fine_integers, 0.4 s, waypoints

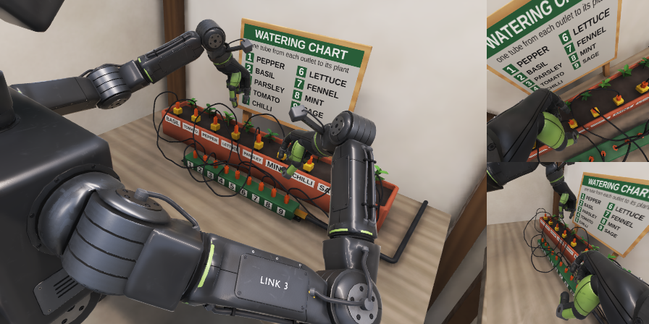R 493 -194 229, -21 39 -90, 81 58 6, 26, tips 16 19 107, 16 75 108, 6 43 74, -10 40 66, -21 39 60. L 677 60 257, -9 -19 -98, -100 -2 9, 22, tips 15 -21 124, 15 -73 125, 7 -44 74, -10 -40 66, -22 -40 59. Base. Camera -101 -469 664, 70 45 -56, 58 -81 8
49287,-19383,22915,-12361,-24458,-3594,2569,1603,1850,10671,1626,7513,10760,637,4325,7389,-1008,3987,6591,-2122,3881,5953,67736,6034,25736,21038,-20539,1058,2241,1521,-2105,12400,1496,-7326,12524,663,-4365,7397,-961,-3988,6584,-2160,-3962,5901,0,0,0

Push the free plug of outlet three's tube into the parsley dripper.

49313,-19359,22903,-12366,-24462,-3592,2596,1595,1859,10696,1621,7525,10764,638,4326,7399,-1012,3993,6610,-2148,3946,5912,60953,6870,29159,21399,-20794,352,2233,1518,-2056,12405,1489,-7289,12519,662,-4372,7414,-968,-4025,6550,-2126,-3969,5831,-6,0,0
